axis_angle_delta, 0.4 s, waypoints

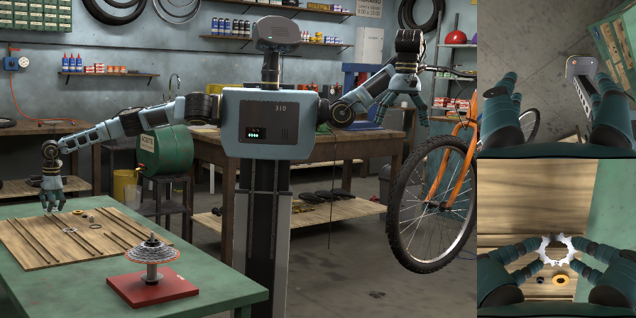R 27 -756 37, 0 0 -100, -80 -60 0, 38, tips 19 -27 112, 19 27 112, -19 27 112, -19 -27 112. L 352 368 445, 0 0 -100, 0 -100 0, 112, tips 19 66 131, 19 -66 131, -19 -66 131, -19 66 131. Base. Camera 1946 -57 595, -98 -2 -17, -3 100 4

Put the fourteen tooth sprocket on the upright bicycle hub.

right position: 11.2 9.3 3.4; rotation: 0.75 0.65 -0.06 1.3; gripper: 2.3; thumb: 0.0 0.5 -0.2; index: 0.0 -0.7 -0.3; middle: 0.0 -0.7 -0.3; ring: 0.0 0.7 -0.3
left position: 0.0 0.0 0.0; rotation: -0.61 0.79 0.01 0.1
base: 0.0 0.0 0.0
